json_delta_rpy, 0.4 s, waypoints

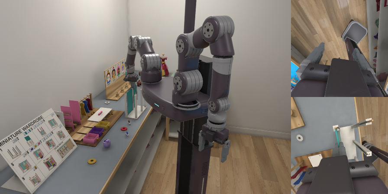R -28 -717 212, -19 -20 -96, -72 69 0, 3. L 43 374 290, 0 0 -100, 33 -94 1, 94. Base. Camera 616 983 867, -38 -85 -38, -91 41 -1

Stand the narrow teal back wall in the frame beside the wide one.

{"right": {"position": {"x": 0.3, "y": -0.1, "z": -6.9}, "rotation": {"roll": -0.2, "pitch": 0.0, "yaw": 0.1}, "grip": 0.00}, "left": {"position": {"x": 0.0, "y": 0.4, "z": -0.1}, "rotation": {"roll": 0.0, "pitch": 0.1, "yaw": 0.0}}, "base": {"forward": 0.1, "left": 0.1, "turn_left": 0.0}}
